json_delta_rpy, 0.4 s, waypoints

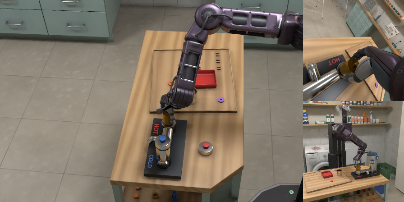R 499 -289 106, 0 0 -100, 0 -100 0, 50, tips 13 8 104, 20 70 105, 5 71 105, -9 34 55, -18 33 50. Base. Camera 885 755 1319, -21 -67 -72, -93 35 -6

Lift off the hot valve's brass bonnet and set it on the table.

{"arm": {"position": {"x": 0.9, "y": 1.0, "z": 0.1}, "rotation": {"roll": 0.0, "pitch": 0.1, "yaw": 0.1}, "grip": 0.47, "thumb": {"thumb_x": 0.0, "thumb_y": 6.0, "thumb_z": 0.0}, "index": {"index_x": 0.0, "index_y": -6.7, "index_z": 0.0}, "middle": {"middle_x": 0.0, "middle_y": -6.2, "middle_z": 0.0}, "ring": {"ring_x": 0.0, "ring_y": 0.0, "ring_z": 0.2}, "little": {"little_x": 0.6, "little_y": 0.1, "little_z": -0.7}}, "base": {"forward": 0.0, "left": 0.1, "turn_left": 0.0}}
